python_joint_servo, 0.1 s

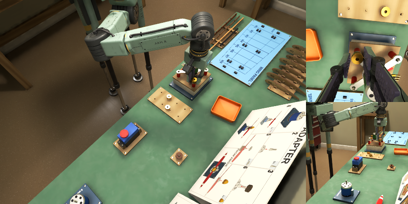R joints 47 106 -74 96 108 -104 -55, 721 28 966, 0 0 -100, -95 -31 0, 25. Torso joints 591. Camera 1095 -364 1648, -47 24 -85, 56 83 -8
arm.servo_j([0.824, 1.849, -1.296, 1.670, 1.885, -1.807, -0.967])
arm.gripper.move(0.025)
torso.move(0.591)

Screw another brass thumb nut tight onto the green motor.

arm.servo_j([0.821, 1.843, -1.290, 1.668, 1.880, -1.814, -1.263])
arm.gripper.move(0.000)
